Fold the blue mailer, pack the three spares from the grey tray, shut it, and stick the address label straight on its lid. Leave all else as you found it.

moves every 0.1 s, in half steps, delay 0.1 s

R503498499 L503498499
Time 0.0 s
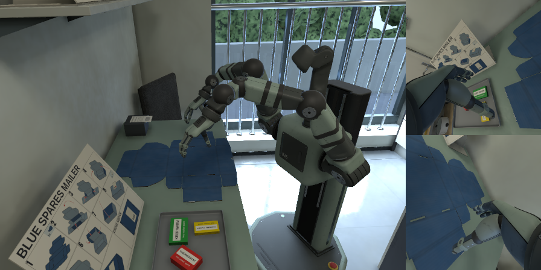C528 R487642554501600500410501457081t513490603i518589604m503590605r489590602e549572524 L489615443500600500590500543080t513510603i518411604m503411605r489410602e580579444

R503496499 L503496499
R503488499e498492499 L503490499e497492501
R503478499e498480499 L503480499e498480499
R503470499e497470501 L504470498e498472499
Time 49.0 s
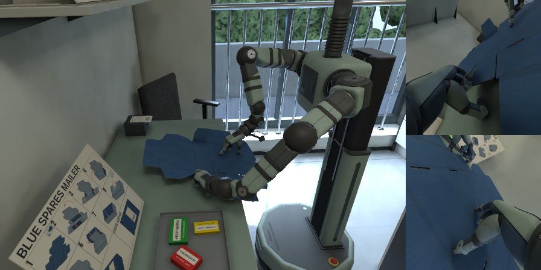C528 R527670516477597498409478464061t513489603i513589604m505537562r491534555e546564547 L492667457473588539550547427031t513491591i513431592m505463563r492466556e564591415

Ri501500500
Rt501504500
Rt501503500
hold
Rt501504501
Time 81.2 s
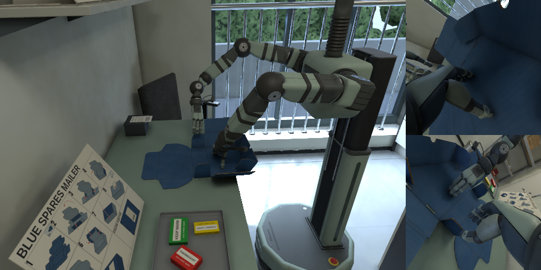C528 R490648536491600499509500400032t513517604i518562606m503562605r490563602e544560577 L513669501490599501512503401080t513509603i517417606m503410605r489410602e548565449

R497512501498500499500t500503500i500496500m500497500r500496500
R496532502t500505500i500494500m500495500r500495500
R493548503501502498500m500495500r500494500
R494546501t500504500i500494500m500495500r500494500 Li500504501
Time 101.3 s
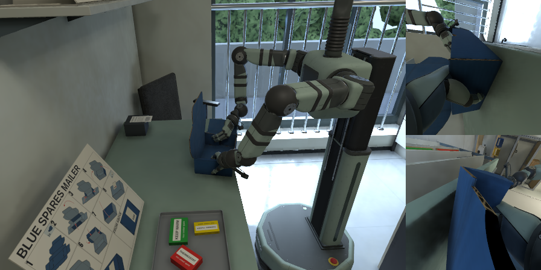C528 R511663538419558498502500400000t514531604i518542605m503540603r490539601e544571587 L505666482447583518489514402015t510476604i513449605m503448605r490448601e553570431

Rt502527487m501496498r501498499 L506544499t501488497
Lt503487497
L504542498t504485496
Rm500497499 Lt505484496
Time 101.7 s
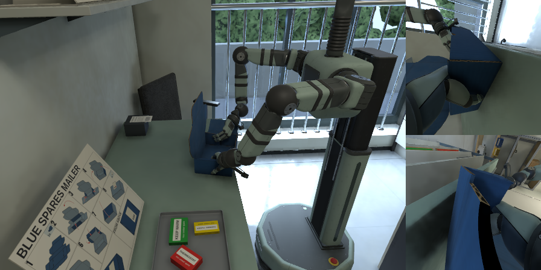C528 R511663538419558498502499400000t514531604i518541605m505540604r490539601e544572586 L506667482449584517489513401016t508477604i513449605m503448605r490449600e552571433

Lt505483496
Lt506482495
hold
L504536498t507482494i499499500m500499500r500499500
L504510498t507488496i500494500m500495500r501494501
L504478498502504504500t508493497i501490500m500492500r501492501
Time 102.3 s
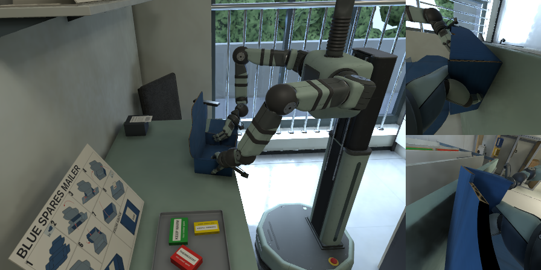C528 R511663538419558498502499400000t514531604i518541605m505540604r490539601e544572586 L506667482449585516490512401015t508475604i513448605m503447605r490447601e552570433

L505456496503512499500t509496498i503491500m500492500r501488501
L506440494500520493500t506498498i503493500m500494500r499493501
L508434495494520477500t502500499i503496500
L503428495485516464500t500501500r499500500
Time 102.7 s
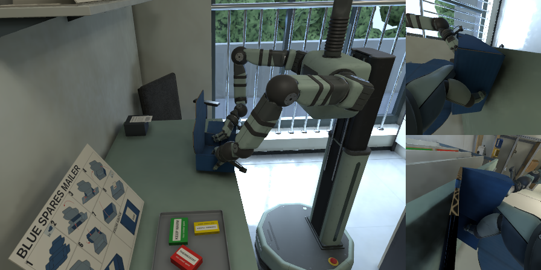C528 R511663538419559497503499400000t514531604i518542605m505540604r490538601e544571587 L506658481455587519481512403026t518476603i516437605m503438605r490437602e554563432

L497430498483506460500t498502501i503500501
L493436507481498464500t497503501
L502460537482490472500t496503501i502502500
L511482567484484477500t496503501i500502500
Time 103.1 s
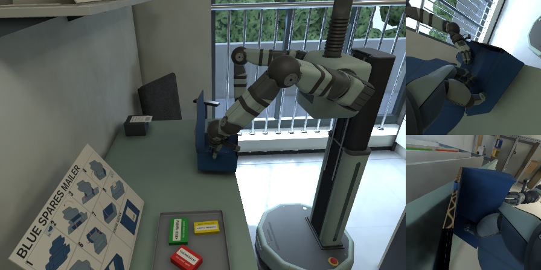C528 R511663538419558497503499400000t513531604i518542605m505540604r490538601e544572587 L506644481481598509481505402031t516480604i519435606m503437605r489437602e555551438

L520496580484482480500t497503500
Rt503527487i497480489m499496497r500495497 L517502580484482485500t498503500i499501500
L517522573485484486500i499501500
L514546559489488488500e481536545
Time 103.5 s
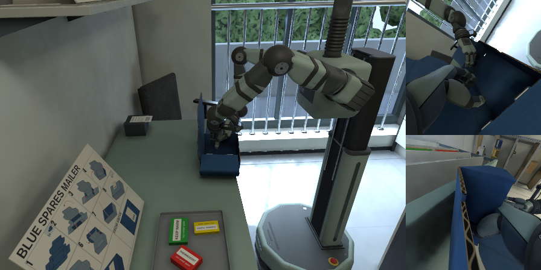C528 R511663538419558497503499400000t513531604i518541605m504541604r490540602e544572587 L510644497494600495494495400033t513483604i518437606m503437605r489437602e554546451

L509572534493492493500
L503586509
L502580494
L501564491
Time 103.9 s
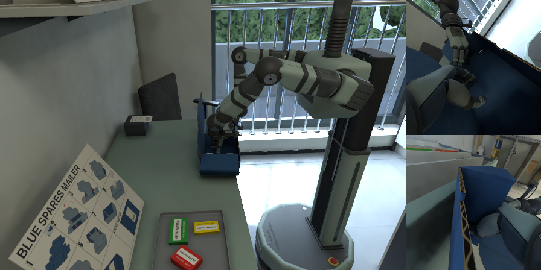C528 R511663538419559497504499400000t512531604i518541605m503541604r489540601e544571587 L511660504500600491498491400034t512484604i518438606m503437605r489437602e549556459

Rm501495497r502494497 L501550491
L500538493
L502522494
hold
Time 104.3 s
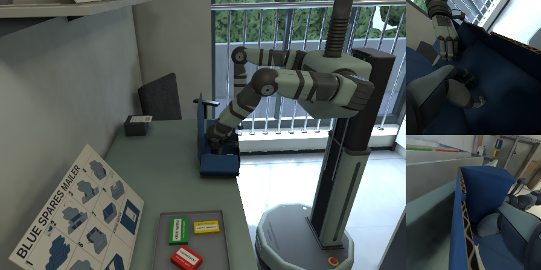C528 R511663538419558497503499400000t512531604i518541605m504541604r489540602e544571587 L511668503499600492498492400032t512484604i518440605m503438605r489437602e547565459

Rm500496498 Li499497501m500500501
hold
L504514491496498500500t500502500i499494501m500498501r500498500
L512490493496490500500t500506500i499489501m500493501r500495500
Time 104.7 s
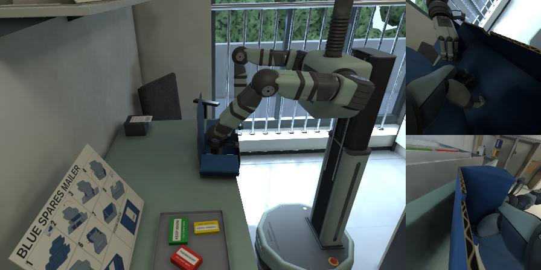C528 R511663538419558497503499400000t512531604i518541605m503541604r489540602e544572586 L511668503499600493498493400032t512484604i518440605m503438605r489437602e547566458

L522460495497480498500t500507500i499486500m501491500r500493500
L521422501507484500500i500491500
L514398500516492501500i500499500m500498500
L508386495525502502500i500503500
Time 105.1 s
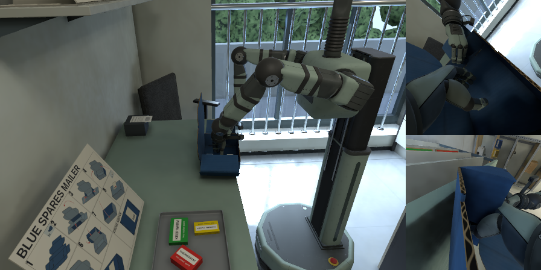C528 R511663538419559497504499400000t512531604i518541605m503541604r489540602e544571587 L514657502500600496508496400049t512490604i517427605m504429605r489430602e549556456

L503388485532506502500
L498412451539506502500m500501500
L496442414544502502500
L494466389548498503500e537562366
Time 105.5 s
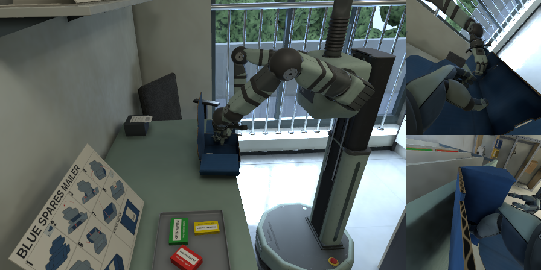C528 R511663538419559497504499400000t512531604i518541605m503541604r489540602e544571587 L514636497499598521505521402048t512491604i517430605m503430606r489430602e556546440

Rr502493496 L495484380549498501500
L496504385549498501500
L496524400547498502500
L500550431539498502500
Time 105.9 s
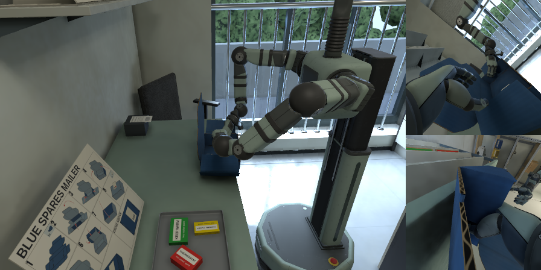C528 R511663538419559497504499400000t512531604i518541605m503541604r490540601e544571587 L512634473496584554505554416048t512491604i517430605m503430605r489430602e565563415

L501568462529498502500
L501574487525500502500
L502570497523502501500
L506564506519502500500
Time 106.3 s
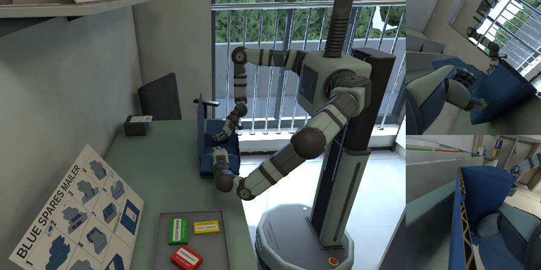C528 R511663538419559497504499400000t512531604i518541605m503541604r490540601e544571587 L512647465495570571504571430048t512491604i517430605m503430605r489430602e569593411

L508536532512504500500
L508504558503510499500
L508486569494516501500
L508484565484516502500
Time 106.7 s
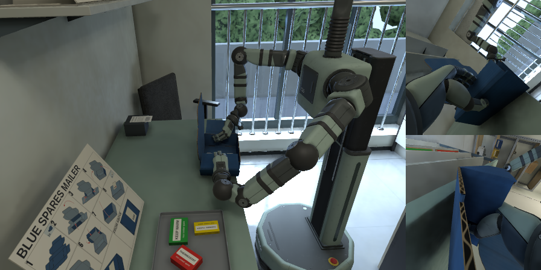C528 R511663538419558497504499400000t512531604i518541605m503541604r490540601e544571587 L513653473500565576501576435048t512491604i517430605m503430605r489430602e569608418

L506490549473512501500e456414509
Rt505528487 L504500531461506501500e459394509
L506506520453502503500
L505508515449500505500
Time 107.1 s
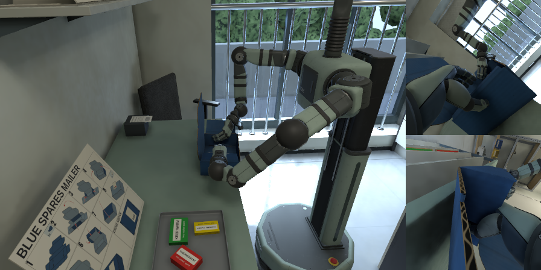C528 R511663538419559497504499400000t513531604i518541605m503541604r490540601e544571587 L514653481504580559495559420049t512492604i517430605m503430605r489430602e561591420

L504510512447500504500t501498501
L503514509448500502500
L504510505465500503500
Lt501498500
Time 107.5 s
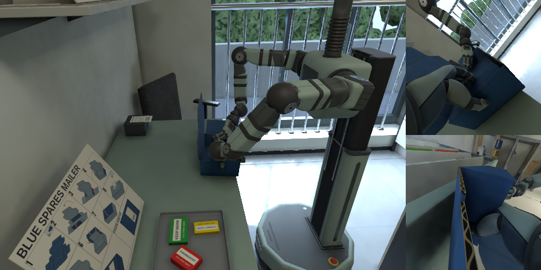C528 R511663538419558497504499400000t513531604i518541605m503541604r490540601e544571587 L514656483502596526494526404049t513492605i517430605m503430605r489430602e554568431

Lt501500500r500501500
L500498500t500496500i500503500m500502500r500504500
Lt500494500i500504500r500506500
hold
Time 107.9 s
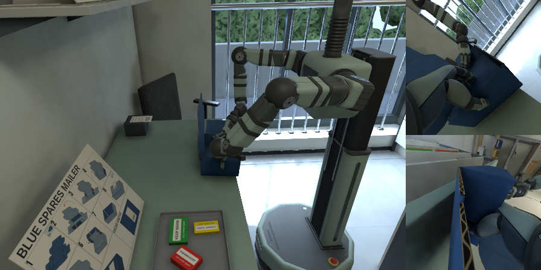C528 R511663538419559497504499400000t513531604i518541605m503541604r490540601e544571587 L514656482501597524494524403047t513491605i517431605m503431605r489432602e553565433

Lt499494499i500504500m500503499r500504500
Lr500503500
Lt499497499m500503500r500503500
Lt500498500i501501500
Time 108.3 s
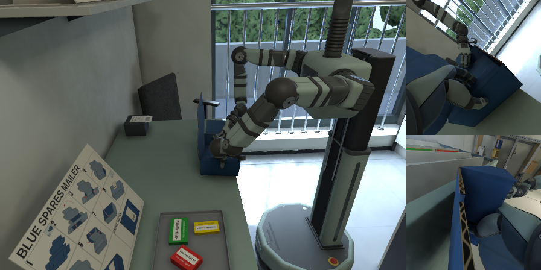C528 R511663538419559497504499400000t513531604i518541605m503541604r490540601e544571587 L514656482501597524494524403042t513488604i517434605m503434605r489437602e553565433

Lt500499500
L503500502498500499500t500497500
R502502501501500503500 L503506507490500501500t500490499i500505499m500502499
L505512510479500503500
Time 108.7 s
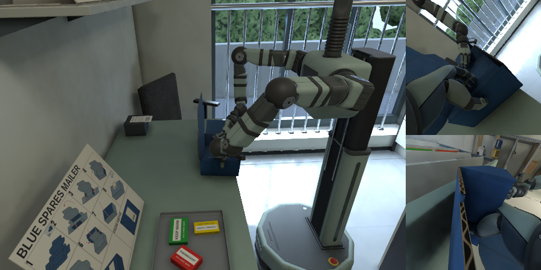C528 R511663538419558497504499400000t513531604i518541605m503541604r490540601e544571587 L514656483501597523494523403041t513489605i518435605m503435605r489438602e553565433

R503504502500500504500 L505516508475500503500t500488498i499506499m500504499r500503500
L504520505476500501500t501487499i500505500m500504500
L502524501478500500500t501487498i500505500m500504500r500503500
L501524498483500501500t501486498i500505500m500504500r500503500
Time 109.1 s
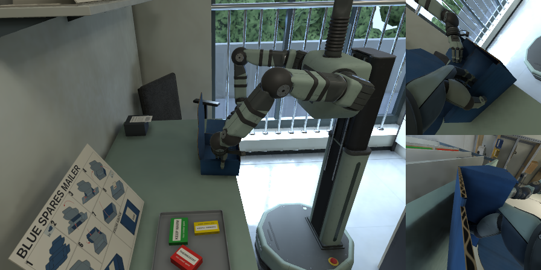C528 R511663538418557497503499400000t513531604i518541605m503541604r490539601e544572587 L515659483500600506494506400031t512484604i518440605m503439604r489441602e551560441

Rt504528486m501497498r501493495 L502522497t501486497i500506499m500504500r500503500
L502520497497500501500t501486497i500507498m500505499r500504500
L502518497t501485496i500507498m500505499
Rm500498499r503491495 L502516497t501485497i500506499r500503500
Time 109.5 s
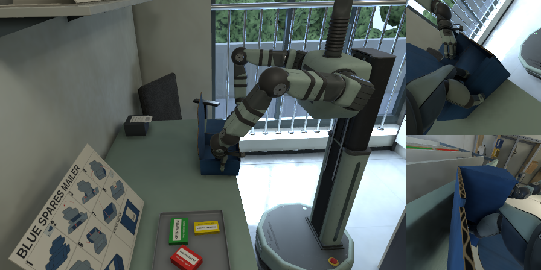C528 R511663538418557497503500400000t513531604i518541605m504541604r488539601e544572587 L514664481500600500494500400020t513477603i518446604m504444604r489445602e550560444

L502514497t501485496i500505499m500503499r500503500
L502510497t502486496i500505499m500503500
Rr500495496 L504506498t502485496i499506499m500504500r500503500
L502504497t501487496i499508498m500504500
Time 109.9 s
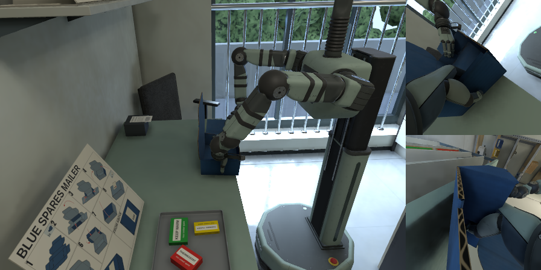C528 R511663538418557497503500400000t514531604i518541605m504541604r492539601e544572587 L514665480499600500494500400009t513471602i518449603m504448603r489448602e550562444

L502504497t501485495i499510497m500505499r500503500
L502504497t502485495i500510497m500505499r500503500
Lt502484494i500511497m500505499r500503500
Lt502483493i500512496m500506498r501504499
Lt502481492i499513495m500507498r501505498
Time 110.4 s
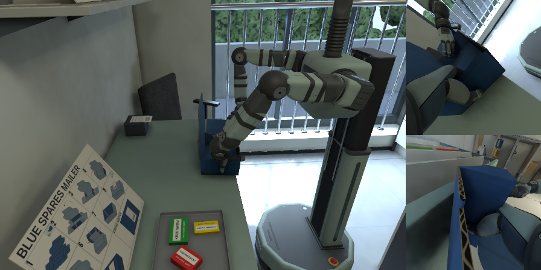C528 R511663538418557497503499400000t513531604i518541605m504541604r489540600e544572587 L514665480499600500494500400004t513468602i518452604m503451604r489450602e550562443

R501502498r502493496 Lt502479491i499514494m501508497
Lt503478490i499515494
L502504497
Rr501495497
hold
hold
Lm500508496
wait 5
Lt501487496i501508497m500505498r500502499
R501504498501500503500 Lt500499500i500501500m500501500r500501500
Lt500501500i500499500m500499500r500499500
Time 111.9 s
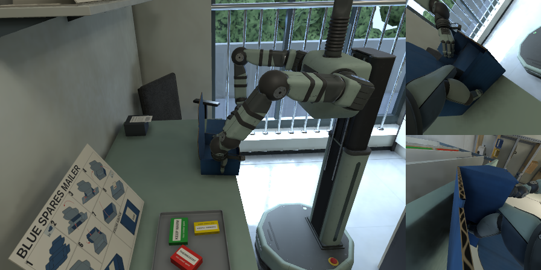C528 R511663538418557497503499400000t513531604i518541605m504541604r490540600e544572587 L514665480499600500493500400004t513469603i516452604m504452604r490451602e550562443

hold
Lt500500499i500499500m500499500r500499500
Lt500501500m500499500r500498500
Lt500502500i499498500m500498500r500497500
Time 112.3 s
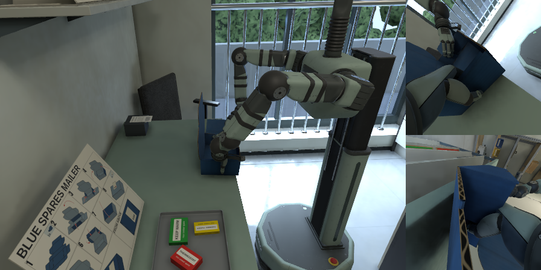C528 R511663538418557497503500400000t513531604i518541605m504541604r490540600e544572587 L514666480500600500493500400007t512470603i516450605m504450605r490450602e550563443

hold
Li499499499r500499500
Lm500499499
hold
hold
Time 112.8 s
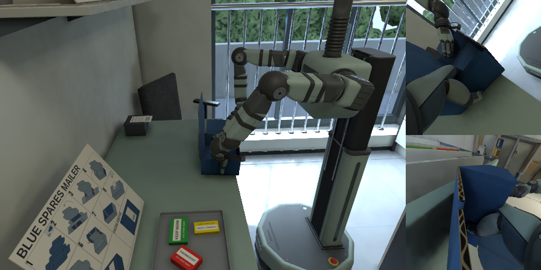C528 R511663538418557497503500400000t513531604i518541605m504541604r490540600e544572587 L514666479500600500494500400012t512472603i515448604m504448604r490447602e550563443

Li500501500m500501500
hold
hold
L501498498i501502500
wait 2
L501500498
hold
L498498499t500501501i502498500m499498501r500503500
L493496503t500500501
L490496505501500503500
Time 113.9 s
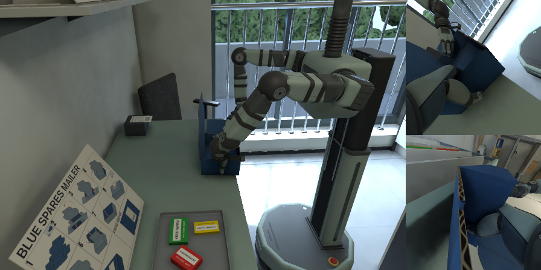C528 R511663538418557497503500400000t513531604i518541605m504541604r490540600e544572587 L514666479500600500494500400013t512473603i517447605m504447605r490448602e550563443

L490498505502500508500t500498501i500498501r500500499
L494500501506500520500t501495499i500502500m500502500r500501499
L501502498509500534500t502485495i500509498m501505499r500502499
L507502497511500543500t503475488i499515494m501509497
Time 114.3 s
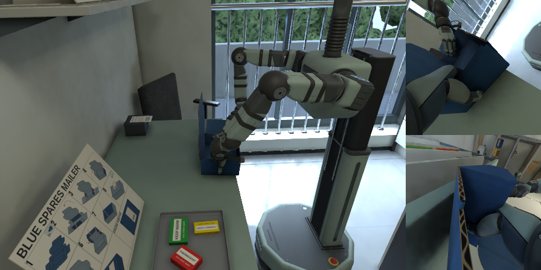C528 R511663538418557497503500400000t513531604i518541605m504541604r490540600e544572587 L511666480489599503494502400011t513471604i517447605m503447605r490450602e550563443

L508502498512502544500t503476488i499514495r500503499
L507504500511504545500t503478489m500506497r500504499
L506506502511504545500t503480491
L506516502509502534500i500511496
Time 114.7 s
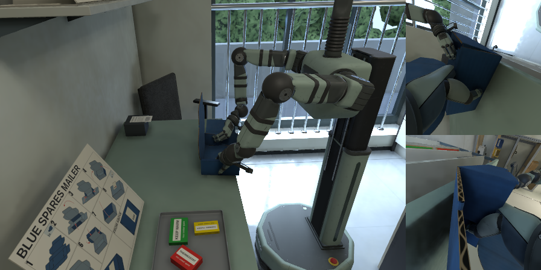C528 R511663538418557497503500400000t513531604i518541605m504541604r490540600e544572587 L512666479458590511490507401004t513468603i517451604m504451604r489450602e552562438

L504538500504502517500t501480491i500508497m500503499e499550483
R500504500 L506548499t500481492e495554492
L505546496t500483493i500505498
Lt501484494i500504498r500501500
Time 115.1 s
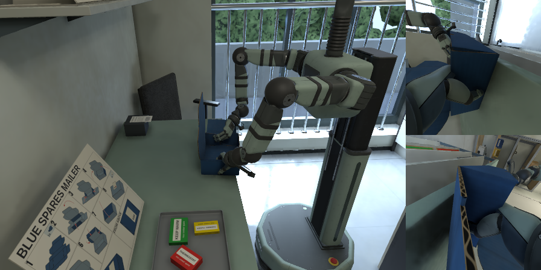C528 R512663538418557498503500400000t514531604i518541605m504541604r490540600e544573587 L511667480449585513490509401005t513470604i517453604m504452604r489452602e552566435

Lt501485495m500501500
Li500503499
Lr500502500
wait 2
L503522495500504507500t501492498i500502500r500501500
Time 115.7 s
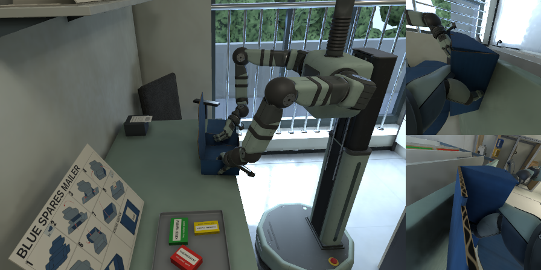C528 R512663538418557497503500400000t514531604i518541605m504541604r490540600e544573587 L511667480450586513490509401005t513471604i517453604m504452604r489452602e552566435

Rt502528486r501496498 L503500495501506506500t500499500i500499500m500499500r500499500
L502476497500504500500t500501500
L501452498498502489500t500501500m500499500r500499499
L504426500498502477500i500499500m500499500r500498500
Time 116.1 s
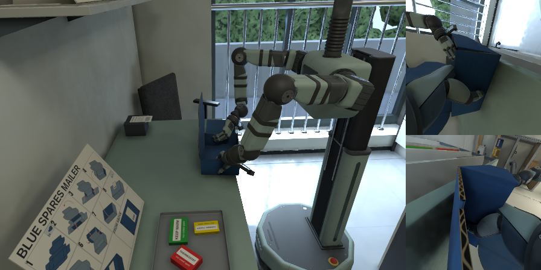C528 R511663538418557497503500400000t513532604i518542605m504542604r491540600e544572587 L511664480453587513489508401008t513472604i517452604m504451604r489451602e552563435

L507416500497500467500t500501500m500498500
L504418500494498465500t500505499i500495500m500495500r500494500
L500432507490496465500t499510500i500490501m500490501r500489500
L502458534486492470500t499511500i500488501m500489501r501491500
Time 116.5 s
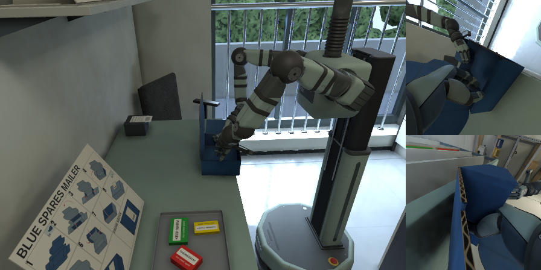C528 R511663538418557497503500400000t513532604i518541605m504542604r491540601e544572587 L513647480474596509491507401013t513475604i517449604m504448604r489448602e556548438

L507484566486486477500t500507500m500491501r500491500
L510496583486482481500t500503500
L510502583486482481500i500498500r500497500
L508522572486484484500
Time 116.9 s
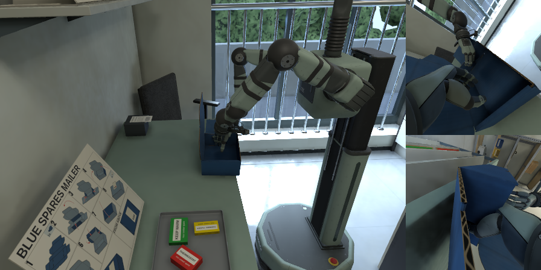C528 R511663538418557497503500400000t513532604i518541605m504542604r491540601e544572587 L514644493492600497502498400032t512483604i517439605m503438605r489438602e556541449

L508546558490486486500i500499500
L504570534
L502586511
L502580494
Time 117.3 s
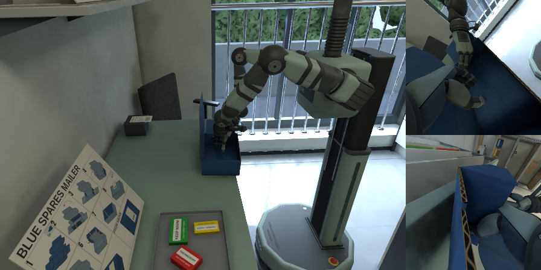C528 R511663538418557497503500400000t513532604i518541605m504542604r491541601e544572587 L515655504501600491510491401033t512484604i517438605m503438605r490437602e552548460

L501564491
Rt504528486 L501548491
L503540492
L502522494
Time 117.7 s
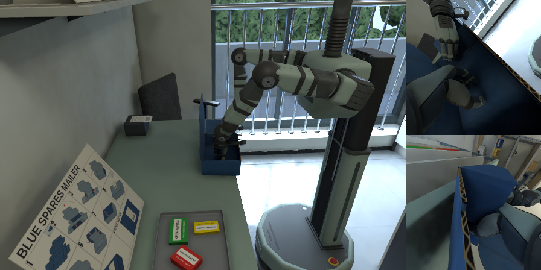C528 R511663538418557497503500400000t513532604i518541605m504542604r491541601e544572587 L515668502500600492509492401032t512484604i517439605m504438605r490437602e548560461

Li500498501
Li500497501m500497501
Li500497501
Rt503522490i498484492r500497498 Li500496502
R501500498499498494500t501508498i499495498m500499500r500499499 Lm499496501
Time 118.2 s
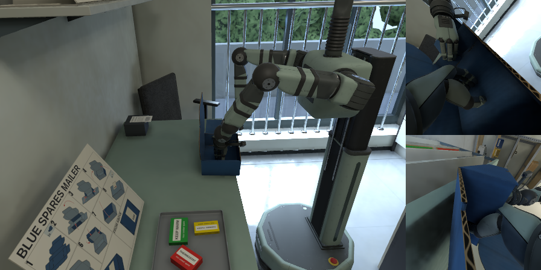C528 R511663538418557497503500400000t513532604i518541605m504542604r491541601e544573587 L515668503500600493509493401032t512484604i518439604m504439604r490437602e548561460

R501498498499498487500t500499500i500501500m500501500r500501500 Li500496502m499496501
R498498499499500480500 Li500495502m499496502
R498498499497500475500m500501500r500501500 Li500494502
R498496499497500475500t501500500i500501500m500502500r500501500
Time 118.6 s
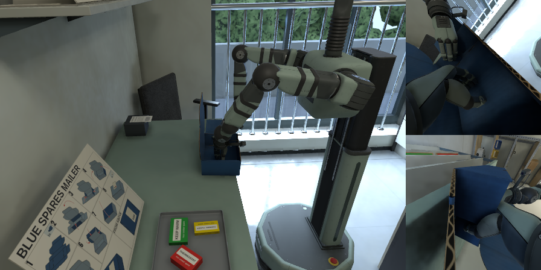C528 R511663538423564497504499400001t513529605i518543606m504543604r490542601e544568585 L515668503500600494509494401032t512484604i518440605m503437605r490437602e548561460

R502490501500502474500t501498500i500503500m500503500r500503500 Li500493501m500497501
R509468504502508468500t500494499i500509499m500508500r500508501
R516444508502516461500t500491500i500513500m500511501r500512501 Li500493501m500498501
R522424510497512460500t499489500i500514500m500512501r499514501 Li500492501
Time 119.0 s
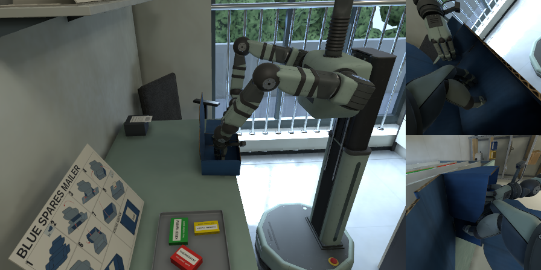C528 R512661538438579498501498400006t513528605i518546605m504546604r490545601e546557583 L515668503500600494509494401033t512484604i518440605m503437605r490437602e548561460

R527416517490506465500i500510500m500511500r499511500 Lm500498501
R527436551468508472500t500496500m500507500r499508500 L504518493494498498500i500492501
R524466585446512480500t500499500e544530645 Li500492501
R522486605436514485500e552574662
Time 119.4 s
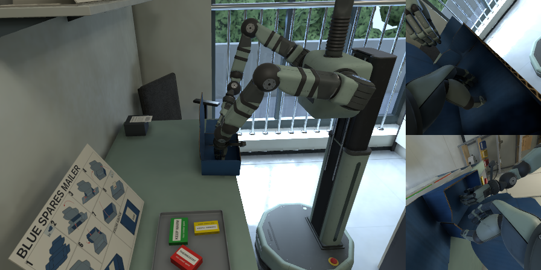C528 R518645543460591493492489401029t512518604i518560605m504559605r490559602e555540590 L515668502500600494509494401034t512484604i518438606m503435605r490437602e548561460

R520492608434514488500e563592646 Lm500500501
R521492604434514488500 Lm500500501
R522496602436514489500 Li500490501
R519508596449512491500
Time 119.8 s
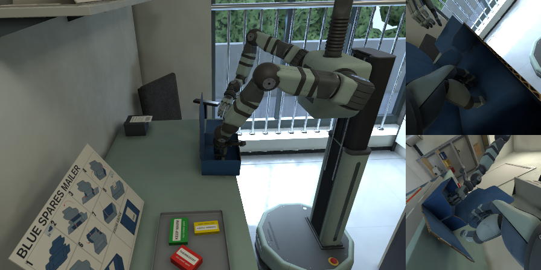C528 R523642565467582454479446419030t513518605i518560605m504561605r489561602e568558621 L515668503500600493510493401033t512484604i518439605m503437605r490437602e548561460

R518520590461510494500
R511518564476506496500 Li499489501
R505510532489504498500
R500502504 Li499489500
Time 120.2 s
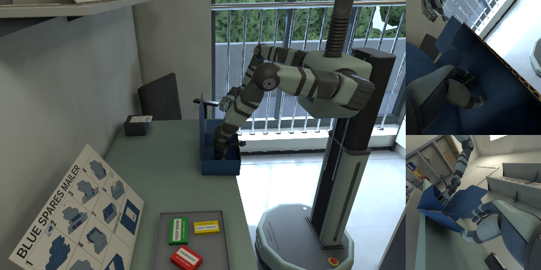C528 R527644583467567434470426440030t513518605i518560605m504561605r489561602e580578633 L515668502500600493510493401033t512484604i518439605m503437605r490437602e548561460

Li500488500m501500501
R499500497
R500512500t500497500i500504500m500503500r500504500
R500532500502500501500t500493500i500507500m500507500r500507500e499530497 L504518493
